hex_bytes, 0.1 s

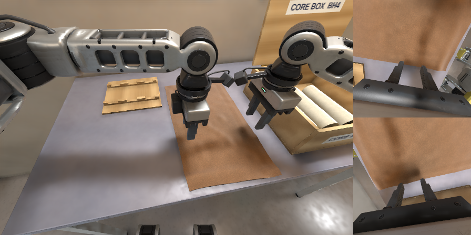R 227 319 277, 0 100 1, -16 -1 99, 44. L 33 319 243, 0 100 -1, 16 -1 -99, 44. Base. Head 0 49. Camera 398, 0 75 66, 100 0 0

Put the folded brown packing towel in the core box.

8228C785080381C81F9A981772F848800800800992800800800800800
